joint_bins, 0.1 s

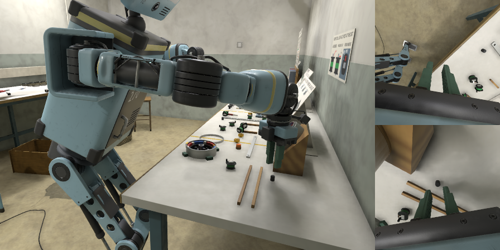R joints 111 26 -97 76 88 -81 18, 587 -159 63, 0 -1 -100, 53 -85 1, 24. L joints 113 110 -82 136 -85 93 -47, 262 465 168, -1 -1 -100, 95 30 -1, 21. Torso joints 417. Base. Camera 433 -896 385, -15 95 -28, 99 15 0

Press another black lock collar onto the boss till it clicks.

128 128 128 127 128 128 127 55 128 128 128 128 128 128 128 48 128 128 128 128
